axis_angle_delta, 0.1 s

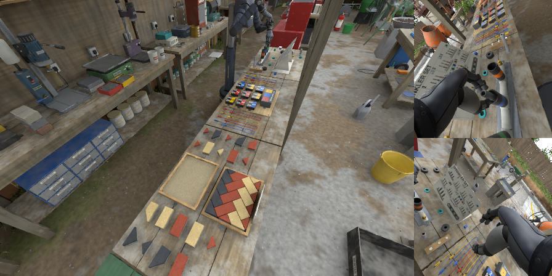R 373 -434 477, 0 0 -100, 91 42 0, 57, tips 15 10 124, 24 80 125, 6 84 125, -10 40 66, -21 39 60. L 349 0 188, -3 -3 -100, -40 92 -1, 21, tips 14 -27 124, 24 -64 126, 6 -62 125, -10 -43 56, -22 -42 51. Base. Camera 699 -2432 959, -33 61 -72, 91 42 -5

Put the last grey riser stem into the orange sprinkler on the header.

right position: 0.1 2.5 -4.5; rotation: 0.00 0.00 1.00 6.0; gripper: 4.0; thumb: 0.0 1.0 0.0; index: 0.0 -0.5 0.0; middle: 0.0 -1.1 0.0; ring: 0.0 0.0 0.0; little: 0.0 0.0 0.0
left position: 0.1 0.3 3.1; rotation: 0.02 0.01 1.00 0.5; gripper: 2.7; thumb: 0.0 0.1 0.0; index: 0.0 -0.4 0.0; middle: 0.0 -0.6 0.0; ring: 0.0 0.2 0.6; little: 0.0 0.1 0.3
base: 0.0 0.0 0.0
